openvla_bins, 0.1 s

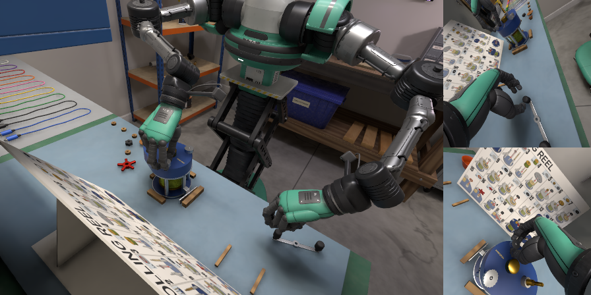R -137 35 552, -13 80 58, -34 51 -79, 16, tips 14 31 124, 24 60 125, 6 62 125, -9 41 57, -21 41 52. L 145 179 529, -15 78 61, 96 26 -10, 31, tips 15 -24 124, 24 -70 126, 6 -70 125, -10 -40 66, -22 -39 59. Base. Camera 525, 12 -79 -60

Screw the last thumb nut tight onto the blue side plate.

128 128 128 122 162 154 2 128 128 128 128 128 128 128 128 128 128 128 128 128 128 128 128 128 128 128 128 128 82 128 128 128 128 128 128 128 128 128 128 128 128 128 128 128 128 128 128
